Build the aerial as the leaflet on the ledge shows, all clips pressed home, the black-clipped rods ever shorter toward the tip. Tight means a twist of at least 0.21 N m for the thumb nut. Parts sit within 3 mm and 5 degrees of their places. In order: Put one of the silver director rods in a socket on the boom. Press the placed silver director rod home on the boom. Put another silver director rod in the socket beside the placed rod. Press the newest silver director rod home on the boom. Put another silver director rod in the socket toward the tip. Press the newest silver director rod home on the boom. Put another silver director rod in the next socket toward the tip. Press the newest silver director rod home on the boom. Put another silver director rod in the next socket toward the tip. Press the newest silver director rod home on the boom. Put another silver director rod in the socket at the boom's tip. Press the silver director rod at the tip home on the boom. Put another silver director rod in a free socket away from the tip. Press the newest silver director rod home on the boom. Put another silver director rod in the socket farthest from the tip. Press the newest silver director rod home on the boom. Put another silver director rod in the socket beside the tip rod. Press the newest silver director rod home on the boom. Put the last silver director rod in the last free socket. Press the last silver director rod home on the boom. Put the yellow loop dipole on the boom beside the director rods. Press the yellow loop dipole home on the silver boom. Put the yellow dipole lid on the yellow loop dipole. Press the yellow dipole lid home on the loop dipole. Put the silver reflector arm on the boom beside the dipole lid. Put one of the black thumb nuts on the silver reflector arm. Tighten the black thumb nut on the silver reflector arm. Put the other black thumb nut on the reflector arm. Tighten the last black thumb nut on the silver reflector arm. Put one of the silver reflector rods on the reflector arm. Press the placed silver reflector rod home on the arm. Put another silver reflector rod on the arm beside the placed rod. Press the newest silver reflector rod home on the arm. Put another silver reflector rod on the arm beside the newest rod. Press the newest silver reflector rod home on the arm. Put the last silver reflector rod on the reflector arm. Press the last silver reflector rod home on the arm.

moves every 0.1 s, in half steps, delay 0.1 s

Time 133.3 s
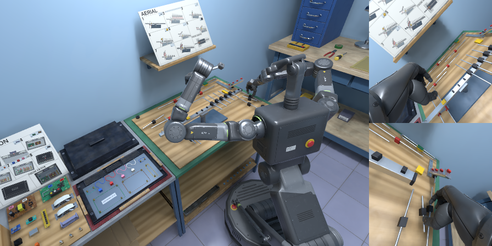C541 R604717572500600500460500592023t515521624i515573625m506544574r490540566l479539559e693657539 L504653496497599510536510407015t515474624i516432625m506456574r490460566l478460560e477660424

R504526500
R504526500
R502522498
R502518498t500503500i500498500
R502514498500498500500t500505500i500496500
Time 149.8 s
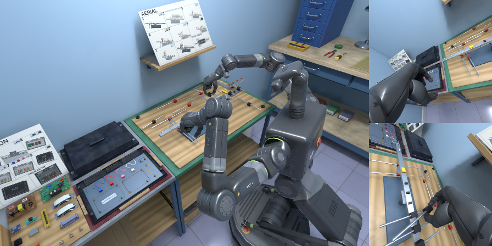C541 R526682527500600500400500509012t515528624i515565625m507545563r490542556l478541551e624647549 L496653412492599506582510444015t515474624i516432625m506456574r490460566l478460560e514660338

R500480496500502500500
R496478490500504500500
R487492480500508500500
R479512471500512500500
R475530463500516500500
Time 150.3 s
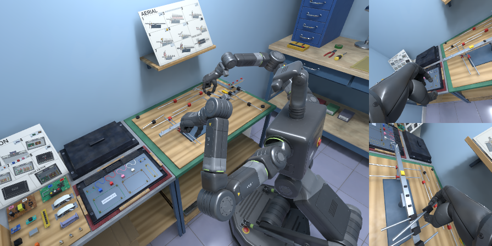C541 R525679525500600500401500512012t515528624i515565625m507545563r490542556l478541551e622645548 L496653412492599506582510444015t515474624i516432625m506456574r490460566l478460560e514660338

R472538457500518500500
R472534453502520500500e455486474
R470526453502522500500
R472516459500518502500
R479514469500514502500
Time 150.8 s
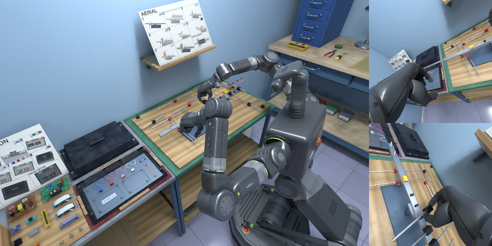C541 R517687513501600501404501528012t515528624i515565625m507545563r490542556l478541551e611642542 L496653412492599506582510444015t515474624i516432625m506456574r490460566l478460560e514660338

R489512484500508500500
R498510494500504500500
R502506500
R502502500
hold
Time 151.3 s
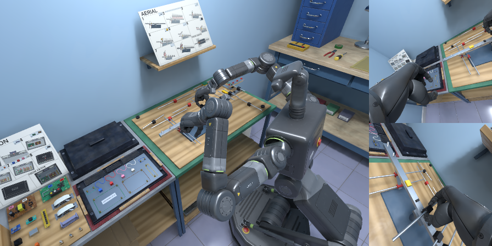C541 R513691509500600500406500535012t515528624i515565625m507545563r490542556l478541551e606643539 L496653412492599506582510444015t515474624i516432625m506456574r490460566l478460560e514660338

hold
hold
R506502500504502506500
R508506500508502512500
R508506500
